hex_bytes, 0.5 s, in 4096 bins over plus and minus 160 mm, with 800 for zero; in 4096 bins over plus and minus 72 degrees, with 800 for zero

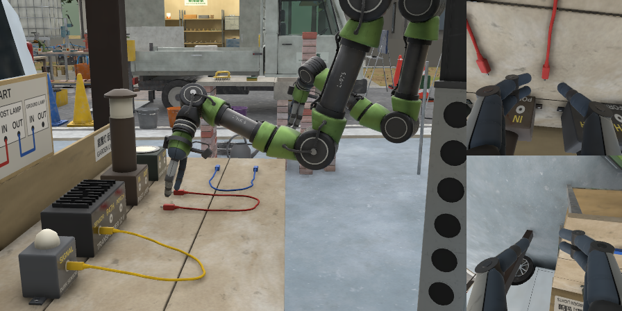R 212 339 1930, -25 94 21, 1 22 -98, 46, tips 0 -32 146, 12 31 147, -12 31 147. L -167 407 1337, -24 97 5, -11 3 -99, 41, tips 0 30 145, 12 -28 146, -12 -29 147. Base. Camera 1290, 0 23 97, 100 1 0

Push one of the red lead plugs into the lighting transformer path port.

7FD802800800800800A128008008008008008008008008008698199BE82884E7E9CB28007B280080085980080085A800800800800
